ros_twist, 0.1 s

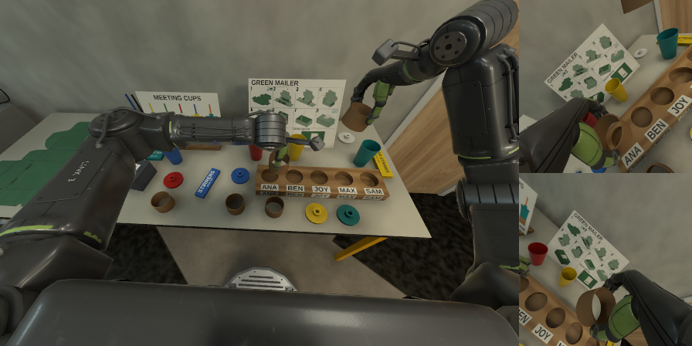R 523 -257 351, 0 0 -100, 99 13 0, 63, tips 15 7 125, 24 85 126, 6 85 125, -10 43 56, -22 42 51. L 475 -44 197, 0 -1 -100, -98 21 0, 63, tips 16 -9 124, 24 -87 125, 6 -86 125, -10 -43 56, -22 -42 51. Base. Head 3 54. Camera 97 2 632, 59 3 -81, 5 -100 0

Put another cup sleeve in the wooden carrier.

right_twist: {linear: {x: 0.003, y: -0.072, z: -0.004}, angular: {x: -0.07, y: 0.10, z: 0.17}}
right_gripper: {position: 0.048}
right_thumb: {thumb_x: 0.000, thumb_y: 0.000, thumb_z: 0.000}
right_index: {index_x: 0.000, index_y: 0.000, index_z: 0.000}
right_middle: {middle_x: 0.000, middle_y: 0.000, middle_z: 0.000}
right_ring: {ring_x: 0.000, ring_y: 0.000, ring_z: 0.000}
right_little: {little_x: 0.000, little_y: 0.000, little_z: 0.000}
left_twist: {linear: {x: 0.023, y: -0.038, z: 0.059}, angular: {x: 0.00, y: 0.09, z: -0.09}}
left_gripper: {position: 0.048}
left_thumb: {thumb_x: 0.000, thumb_y: 0.000, thumb_z: 0.000}
left_index: {index_x: 0.000, index_y: 0.000, index_z: 0.000}
left_middle: {middle_x: 0.000, middle_y: 0.000, middle_z: 0.000}
left_ring: {ring_x: 0.000, ring_y: 0.000, ring_z: 0.000}
left_little: {little_x: 0.000, little_y: 0.000, little_z: 0.000}
cmd_vel: {linear: {x: 0.000, y: 0.000}, angular: {z: 0.00}}
head: {pan: 0.00, tilt: 0.00}
